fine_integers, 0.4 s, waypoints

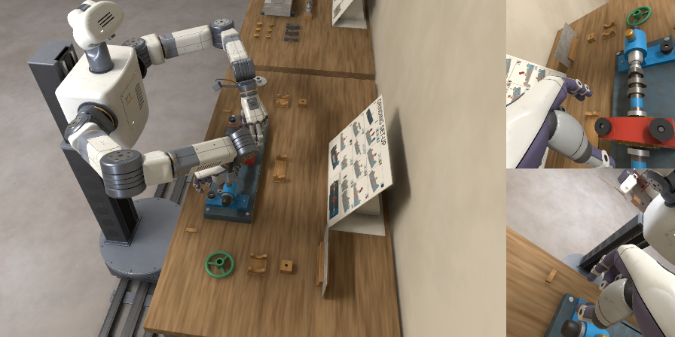R 447 -280 182, 0 0 -100, -100 1 0, 22, tips 15 21 124, 15 72 125, 6 44 74, -10 40 66, -21 39 60. L 534 -1 177, 0 0 -100, -49 87 0, 96, tips 15 8 124, 24 -102 125, 6 -104 125, -10 -41 66, -22 -39 59. Base. Camera 691 -1043 1145, -10 67 -74, 99 14 0
44662,-27960,18236,22095,-22281,-28,2199,1455,2105,12421,1547,7235,12547,610,4372,7435,-962,3998,6581,-2137,3920,5987,53389,-118,17699,8005,-30361,-27,9600,1513,846,12395,2376,-10152,12472,608,-10395,12522,-973,-4053,6557,-2162,-3887,5919,0,0,0

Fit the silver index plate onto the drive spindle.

44652,-27960,18243,22096,-22281,-27,2153,1436,2074,12429,1534,7194,12545,607,4393,7448,-971,4017,6529,-2073,3903,5932,53023,5195,21298,9166,-30047,-13,5210,1523,-1581,12433,2368,-7739,12501,597,-8260,12537,-977,-4009,6524,-2143,-3887,5924,1,3,0
